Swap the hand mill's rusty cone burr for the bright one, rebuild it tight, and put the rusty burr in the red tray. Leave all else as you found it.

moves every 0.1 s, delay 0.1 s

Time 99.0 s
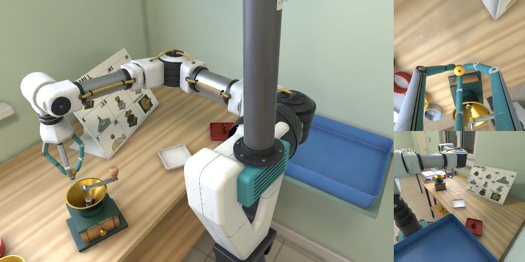C538 R406662410499600500600501495022t500482698i515509699m485509699e485598457

R529458463500470499500t500509497i489494496m513491495
R531462460500468499500t500511497i487492495m515489494
R532469458500466499500t500509497i489494496m513491495e499474495
R531477460500467499500e500471495
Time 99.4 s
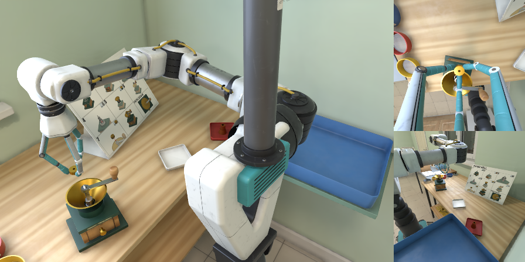C538 R416647397499600501595500533022t500482698i515509698m485509699e485591456

R523492470499475499500t500511497i487492496m516490494e500483497
R514506482499486499500t500510498i489493497m513491495e500499500
R506510492499494499500
R502505497i489494496
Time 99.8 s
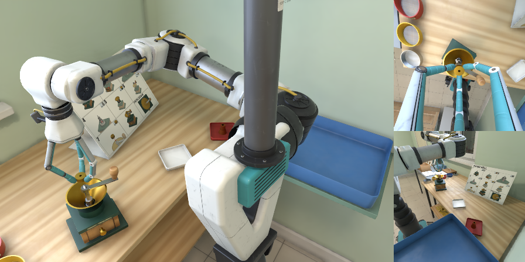C538 R425643386500600500579500561022t500482699i515509699m485509699e484584455

Rt500510497
Rm513490495
hold
hold
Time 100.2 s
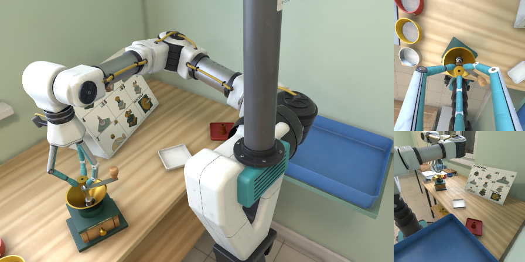C538 R426645386500600500578500563022t500482699i515509699m485509699e484585455

hold
R500500498
R499501498
R499503498
R500504498
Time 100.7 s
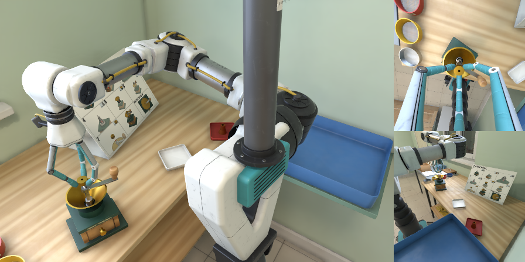C538 R425645386500600500578500563022t500482699i514509699m485508699e484585455

R500505498
R500505499i490493496
R500506499
R500506499
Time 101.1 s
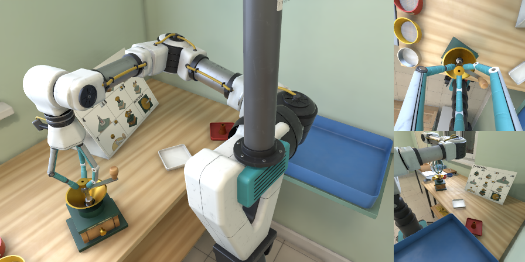C538 R425647386500600500578500563022t500482699i514509699m485508699e484586455

R500504498
hold
Rt500511496i488491495m516489494
Rt500513496i485490494m518488493
Rt500514495i483489493m520486492
hold
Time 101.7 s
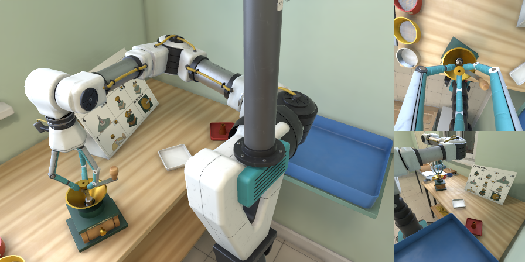C538 R425649386500600500578500563022t500483698i515509699m485509699e484587455

R500500499500512501500
R500500499500533501500
R500500499500551500500
R499500499500560500500e501491499
